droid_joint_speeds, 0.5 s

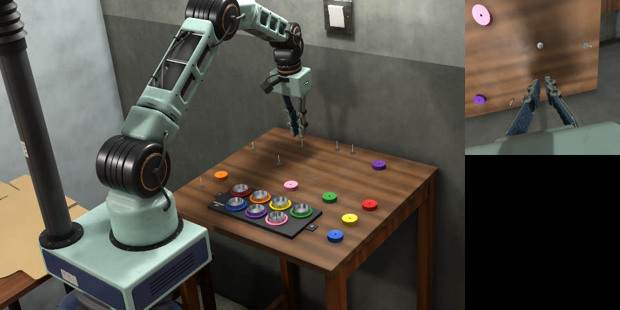R joints -5 50 6 70 -7 54 12, 671 90 75, 10 0 -99, -1 100 0, 14. Torso joints 341. Base. Camera -661 -924 882, 64 61 -46, 65 -76 -11

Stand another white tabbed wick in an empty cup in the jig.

[-0.06, 0.26, -0.01, -0.44, 0.00, 0.14, 0.02, 0.90, 0.000, 0.000, 0.000, 0.000]
